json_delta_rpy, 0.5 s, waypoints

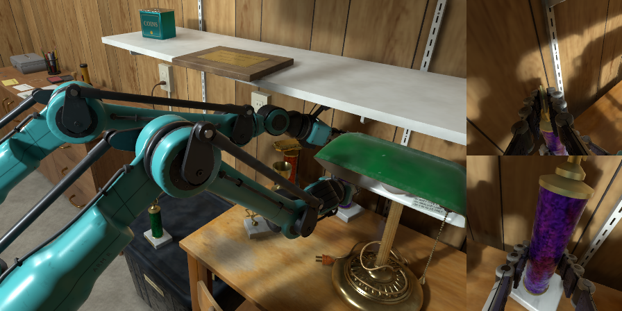R 893 -252 94, 91 16 -38, 17 -99 0, 42. L 889 -249 239, 82 -46 -34, -49 -87 1, 11. Camera 63 -593 658, 63 60 -49, 69 -72 0

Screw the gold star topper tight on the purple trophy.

{"right": {"position": {"x": 0.1, "y": 0.1, "z": 0.1}, "rotation": {"roll": -0.1, "pitch": -0.1, "yaw": 0.4}, "grip": 0.24}, "left": {"position": {"x": 1.4, "y": 1.1, "z": -0.3}, "rotation": {"roll": 0.4, "pitch": -0.2, "yaw": -9.7}, "grip": 0.00}}
